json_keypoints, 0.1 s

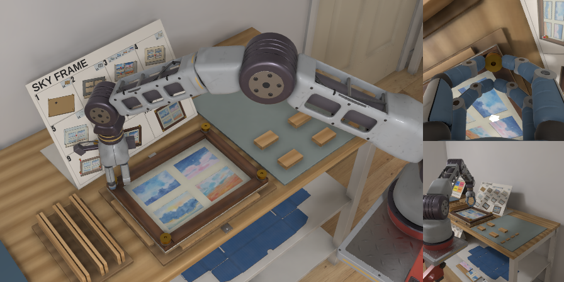R 918 379 859, 0 0 -100, 81 -58 0, 19, tips 18 -17 146, 18 18 146, -18 7 143, -18 -7 143. Base. Camera 155 914 1919, 45 -53 -72, -76 -65 0
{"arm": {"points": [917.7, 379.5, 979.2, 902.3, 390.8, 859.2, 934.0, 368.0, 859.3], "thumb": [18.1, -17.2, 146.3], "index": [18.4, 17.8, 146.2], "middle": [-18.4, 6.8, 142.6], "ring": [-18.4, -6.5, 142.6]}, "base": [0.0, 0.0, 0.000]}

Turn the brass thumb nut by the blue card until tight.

{"arm": {"points": [912.7, 385.7, 979.2, 908.0, 396.5, 859.2, 917.9, 374.5, 859.2], "thumb": [18.3, -7.4, 143.2], "index": [18.4, 3.6, 140.8], "middle": [-18.4, 4.6, 141.8], "ring": [-18.4, -4.4, 141.8]}, "base": [0.0, 0.1, 0.000]}
